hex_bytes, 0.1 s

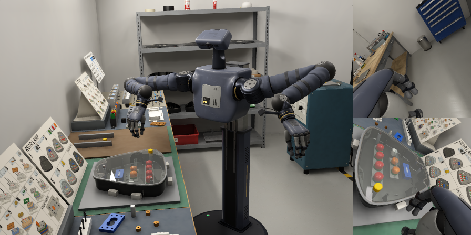R -214 593 1695, 0 100 0, -47 0 -88, 29, tips 15 25 125, 24 69 126, 6 69 125, -9 41 65, -21 39 59. L 438 552 1272, 6 98 -18, -29 19 94, 27, tips 15 -26 124, 23 -68 126, 6 -67 126, -10 -40 66, -21 -39 60. Base. Camera 734, -1 29 96, 100 4 0

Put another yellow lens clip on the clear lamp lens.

7328438007FF7FB82CAE3800800800800800800800800800800800800800800800800800800800800800B84800800800800800800800800800800800800800800800800800800
